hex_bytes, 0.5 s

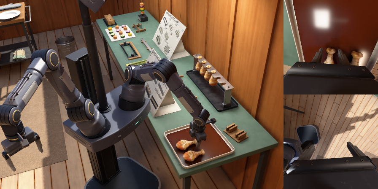R -519 850 780, 0 100 0, -68 0 -73, 110. L 207 1213 1176, -7 97 22, 29 23 -93, 50. Base. Camera 1247, -5 59 80, 100 8 0

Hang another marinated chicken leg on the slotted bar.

80080080080080080000080480284B7E87FB7FFE96800800800
